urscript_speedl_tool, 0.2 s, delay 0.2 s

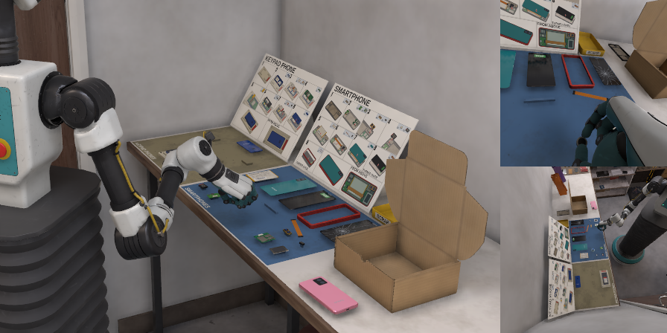R -19 893 1906, 4 94 33, 99 0 -12, 4, tips 18 33 107, 18 58 108, 6 45 63, -10 43 56, -22 42 51. Base. Camera 956, 0 38 93, 100 -1 0

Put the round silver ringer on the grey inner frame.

speedl(in_tool([0.005, 0.009, 0.008, 0.00, -0.02, 0.00]), a=5)
rq_move(255)
set_thumb([0.000, 0.000, 0.000])
set_index([0.000, 0.000, 0.000])
set_middle([0.000, 0.000, 0.000])
set_ring([0.000, 0.000, 0.000])
set_little([0.000, 0.000, 0.000])
set_base([0.150, -0.036, 0.41])
